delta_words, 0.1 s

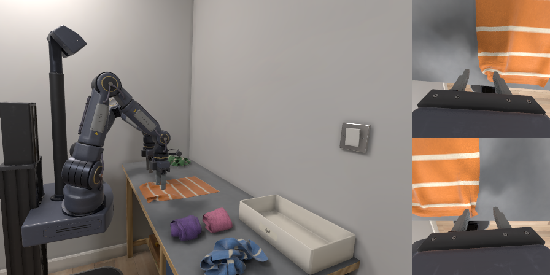R -198 384 1061, 0 100 0, 52 0 -85, 55. L -308 385 1307, 0 100 -1, 45 -1 -89, 55. Base. Camera 1231, 1 14 99, 100 -4 0

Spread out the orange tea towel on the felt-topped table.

R left 12 down 5 away 6 cw 1 close 15 L left 7 down 4 near 13 ccw 2 close 16 B500500500
